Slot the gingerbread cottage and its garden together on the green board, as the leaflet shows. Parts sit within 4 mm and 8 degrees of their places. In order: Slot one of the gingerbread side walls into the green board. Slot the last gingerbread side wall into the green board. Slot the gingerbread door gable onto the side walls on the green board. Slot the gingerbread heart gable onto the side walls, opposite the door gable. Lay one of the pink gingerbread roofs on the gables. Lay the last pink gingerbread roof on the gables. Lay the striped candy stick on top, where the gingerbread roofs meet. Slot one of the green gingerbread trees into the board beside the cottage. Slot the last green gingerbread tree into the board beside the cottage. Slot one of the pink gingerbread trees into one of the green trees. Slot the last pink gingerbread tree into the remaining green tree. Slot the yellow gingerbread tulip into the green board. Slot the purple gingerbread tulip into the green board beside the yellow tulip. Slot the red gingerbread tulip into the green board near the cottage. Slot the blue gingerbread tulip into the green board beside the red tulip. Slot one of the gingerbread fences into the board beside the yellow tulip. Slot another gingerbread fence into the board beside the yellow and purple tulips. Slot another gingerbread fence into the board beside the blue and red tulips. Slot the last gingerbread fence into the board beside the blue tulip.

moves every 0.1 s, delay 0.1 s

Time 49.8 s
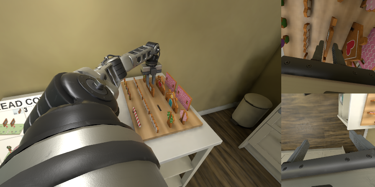C539 R577546277500600500457500590110e588502207 L516613410500600500596500527024e476556350 E564539

L500510500
L500505500500500500500
hold
hold
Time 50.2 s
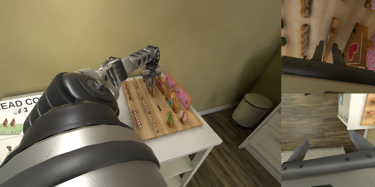C539 R577546277500600500457500590110e588502207 L516616410500600500596500527024e476557350 E564539

L500500500500500500476
hold
hold
hold
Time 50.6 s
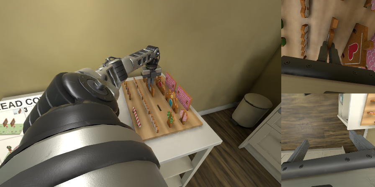C539 R577546277500600500457500590110e588502207 L516616410500600500596500527007e476557350 E564539

hold
hold
L500490500
L500478500
L499464501
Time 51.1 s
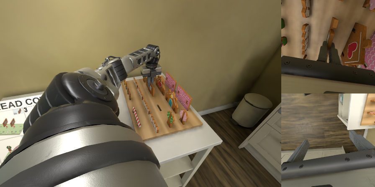C539 R577546277500600500457500590110e588502206 L516611410500600500596500527007e475555350 E564539

L498457501500501500500
L495462501500506500500
L493474501500511500500
L491485502500515501500
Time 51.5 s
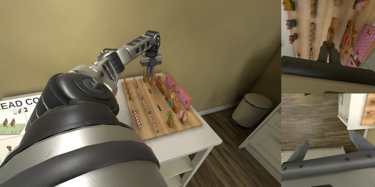C539 R577546277500600500457500590110e588502207 L514596410500600501598500519007e473549352 E564539

L491492503501518501500
L490497503501519501500
L489500503501519501500
L488500503501519500500
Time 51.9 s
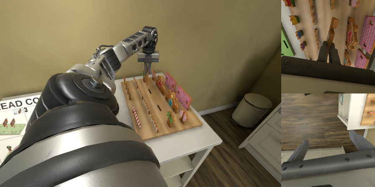C539 R577546277500600500457500590110e588502207 L509594412498600502600502491007e470548352 E564539

L488499502500519500500
L488499502500519501500
L487500502500519501500
L486500502500519501500
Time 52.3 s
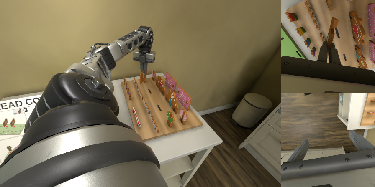C539 R577546277500600500457500590110e588502207 L504594413498600503592502462007e465546351 E564539

L487500502500519501500
L487500502500519501500
L486500501500519501500
L485501501500519501500
